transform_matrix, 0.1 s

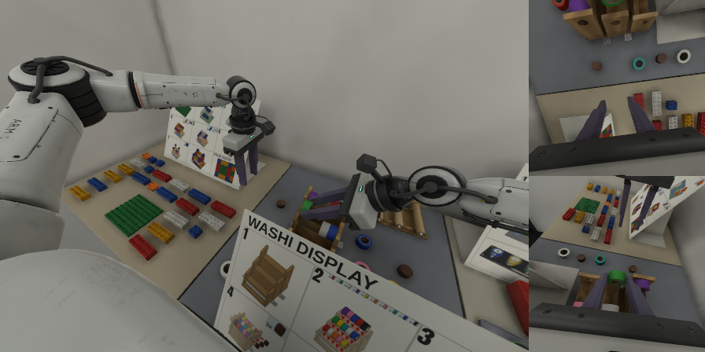R 478 97 145, 7 70 -71, 100 -2 8, 41. L 503 316 148, 4 0 -100, -100 1 -4, 50. Base. Camera 144 44 515, 67 39 -63, 51 -86 0
right matrix: -0.049 0.996 0.071 0.478 0.709 -0.016 0.705 0.097 0.703 0.085 -0.706 0.145; gripper: 0.041
left matrix: -0.011 -0.999 0.036 0.503 -1.000 0.011 0.003 0.316 -0.003 -0.036 -0.999 0.148; gripper: 0.050
base: 0.000 0.000 0.000

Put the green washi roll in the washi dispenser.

right matrix: -0.051 0.996 0.071 0.476 0.710 -0.014 0.704 0.097 0.703 0.086 -0.706 0.143; gripper: 0.038
